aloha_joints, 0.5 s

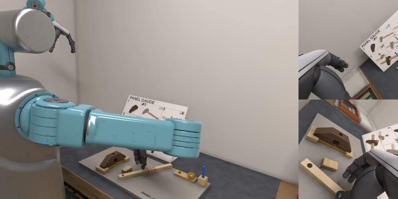R joints 87 52 -101 104 90 -38 -16, 471 -162 70, 0 0 -100, 44 90 0, 30, tips 15 25 124, 21 69 126, 4 69 125. L joints 137 55 -71 96 95 -111 42, 407 303 534, 0 0 -100, -100 0 0, 96, tips 15 12 123, 21 -106 124, 4 -106 125. Torso joints 344. Base. Camera -184 -694 553, 77 59 -23, 61 -79 4
[2.384, 0.955, -1.245, 1.672, 1.655, -1.945, 0.740, 1.00, 0.015, 0.012, 0.123, 0.021, -0.106, 0.124, 0.004, -0.106, 0.125, 1.515, 0.908, -1.762, 1.816, 1.564, -0.663, -0.275, 0.31, 0.015, 0.025, 0.124, 0.021, 0.069, 0.126, 0.004, 0.069, 0.125, 0.344, 0.000, 0.000, 0.000]

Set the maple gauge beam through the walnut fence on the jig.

[2.384, 0.955, -1.245, 1.673, 1.655, -1.945, 0.740, 1.00, 0.015, 0.012, 0.123, 0.021, -0.106, 0.124, 0.004, -0.106, 0.125, 1.467, 0.893, -1.771, 1.787, 1.541, -0.625, -0.293, 0.31, 0.016, 0.024, 0.125, 0.021, 0.069, 0.126, 0.004, 0.070, 0.125, 0.344, 0.000, 0.000, 0.000]
